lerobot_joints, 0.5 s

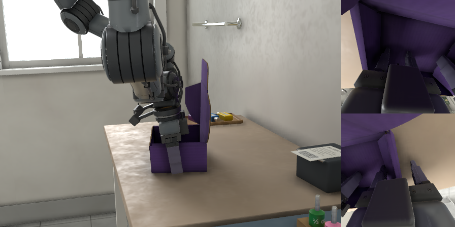R joints -8 12 -47 92 23 -76 66, 291 -84 825, 11 -9 -99, -65 -76 -1, 67. L joints 40 14 -84 67 -54 -39 84, 387 40 816, 5 -5 -100, -65 -76 0, 45. Torso joints 631. Base. Camera -390 -854 1182, 64 74 -21, 75 -66 -3
{"right_j1.pos": -7.7, "right_j2.pos": 12.2, "right_j3.pos": -47.1, "right_j4.pos": 91.6, "right_j5.pos": 23.2, "right_j6.pos": -75.9, "right_j7.pos": 66.5, "right_grip.pos": 71, "left_j1.pos": 39.8, "left_j2.pos": 14.0, "left_j3.pos": -83.9, "left_j4.pos": 66.8, "left_j5.pos": -53.7, "left_j6.pos": -39.2, "left_j7.pos": 84.4, "left_grip.pos": 48, "t1.pos": 630.7, "forward.pos": 0.0, "left.pos": 0.0, "turn_left.pos": 0.0}

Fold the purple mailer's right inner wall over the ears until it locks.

{"right_j1.pos": 2.4, "right_j2.pos": 17.5, "right_j3.pos": -60.2, "right_j4.pos": 91.9, "right_j5.pos": 19.7, "right_j6.pos": -86.3, "right_j7.pos": 59.3, "right_grip.pos": 71, "left_j1.pos": 39.4, "left_j2.pos": 14.2, "left_j3.pos": -84.5, "left_j4.pos": 65.9, "left_j5.pos": -51.4, "left_j6.pos": -38.3, "left_j7.pos": 83.0, "left_grip.pos": 49, "t1.pos": 629.9, "forward.pos": 0.1, "left.pos": 0.0, "turn_left.pos": 0.0}
